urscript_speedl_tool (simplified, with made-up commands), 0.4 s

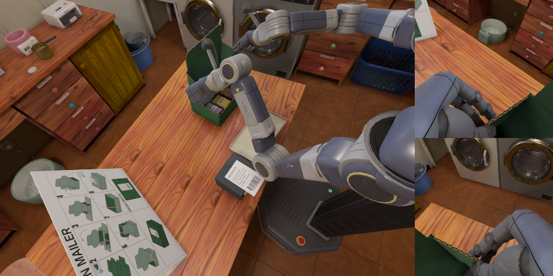R 61 549 712, -67 74 1, 27 23 93, 0, tips 16 37 124, 27 49 125, 7 51 124, -10 43 56, -22 42 50. L -95 549 519, -14 75 65, 87 -22 44, 0, tips 15 -36 124, 23 -50 125, 2 -50 125, -10 -42 56, -22 -41 51. Base. Camera 1550, -9 87 49, 99 10 0

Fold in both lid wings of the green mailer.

right: speedl(in_tool([-0.013, -0.036, 0.015, -0.21, 0.27, 0.45]), a=5)
right: rq_move(254)
right: set_thumb([0.000, 0.000, 0.000])
right: set_index([0.000, -0.003, -0.003])
right: set_middle([0.000, 0.003, 0.002])
right: set_ring([0.000, 0.000, 0.000])
right: set_little([0.000, 0.000, 0.000])
left: speedl(in_tool([-0.012, 0.034, 0.015, 0.22, 0.28, -0.45]), a=5)
left: rq_move(255)
left: set_thumb([-0.003, -0.003, -0.002])
left: set_index([0.000, 0.000, 0.000])
left: set_middle([0.000, 0.000, 0.000])
left: set_ring([0.000, 0.000, 0.000])
left: set_little([0.000, 0.000, 0.000])
set_base([0.000, 0.000, 0.000])
